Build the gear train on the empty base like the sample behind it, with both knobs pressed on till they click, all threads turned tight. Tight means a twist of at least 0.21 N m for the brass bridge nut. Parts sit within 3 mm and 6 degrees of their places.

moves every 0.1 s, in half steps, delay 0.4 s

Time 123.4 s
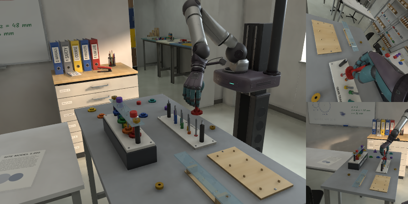C520 R545593496500600501462501408006t515537624i521558625m503557625r487554622l472556609e551494597

hold
hold
hold
hold
R500498503
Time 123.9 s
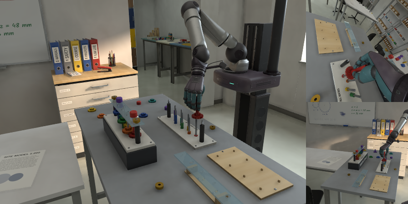C520 R545595495500600500463500407006t515537624i521558625m503557625r487554622l472556609e550495596

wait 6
R500500503
R498502504
R497506505
R498510504
R501512504
R503512503
R503512503
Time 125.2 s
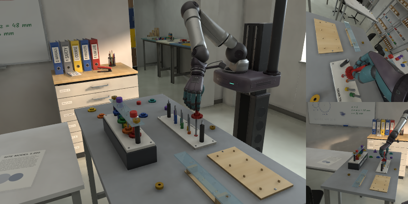C520 R545595495500600500463500407006t515537624i521558625m503557625r487554622l472556609e550495596

R504510505
hold
R503502503
hold
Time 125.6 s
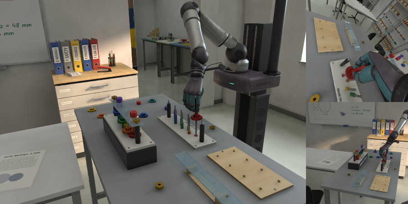C520 R545598496500600500463500407006t515537624i521558625m503557625r487554622l472556609e550496596

hold
hold
R503522503
R503544503
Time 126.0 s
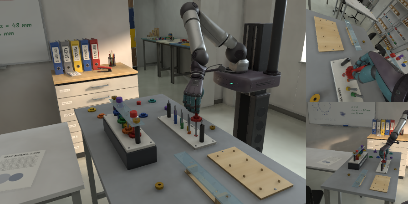C520 R545599496500600500463500407006t515536624i521558625m503557625r487554622l472556609e549496595

R501568502
R501574502e457560483
R501572502
R503560503t501504499
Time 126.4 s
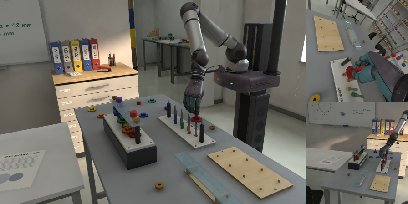C520 R545602496500600500463501407006t515536624i521558625m503557625r487554622l472556609e548498594

R503538503t500501500i500499500m500499500
R503518503t500499500i500501500m500501500r500501500l500501500
Rt500496500i500503500m500503500r500504500l500504500
R501500502t500496500i500504500m500504500r500505500l500505500
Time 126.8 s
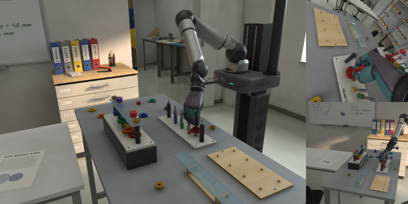C520 R545615496501600500463501407006t515537624i521558625m503557625r487554622l472556609e541508591

hold
Rt500498500i500501500m500502500
Rt500498500m500502500r500506500l500506500
R501496502i500501500m500502500r500506500
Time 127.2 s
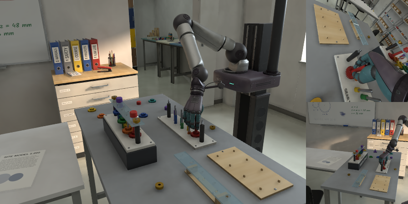C520 R545618496501600500463500407012t515534624i521561625m503560625r487557622l472559609e539511591

R501478502
R501456502t500499500m501501500e524458504
R503426503e543432508
R503408503e556420513
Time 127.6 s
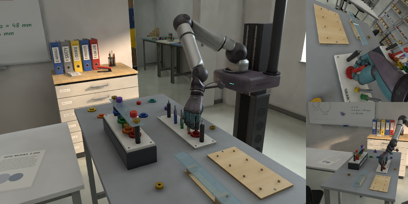C520 R545618496500600500463500407016t515531624i521562625m503563625r487563622l472565609e540511591

R501408502e555428519
R501420502
R501450502
R500476503
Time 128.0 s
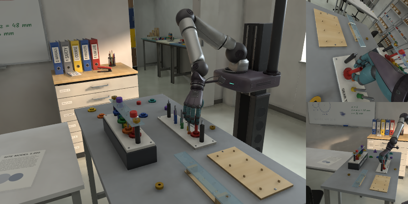C520 R545607496500600500463500407018t515531624i521563625m504564625r487564622l472566609e546500592

hold
hold
hold
Rt500499501i500501501
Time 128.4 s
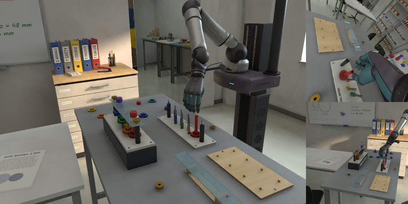C520 R545596496500600500463500407018t515531624i521563625m504564625r487564622l472566609e552494595

Rt500495502i500507502m500497498r500499499
Rt500483503i498520503m500485486r501489492l502495499
Rt500469501i496533500m501480468r502475473l505482488
Rt500464498i495534497m502486460r502477458l508472469
Rt500473496i495523496m501497467r501489459l505480459
Rm501500481r500500474l502491467
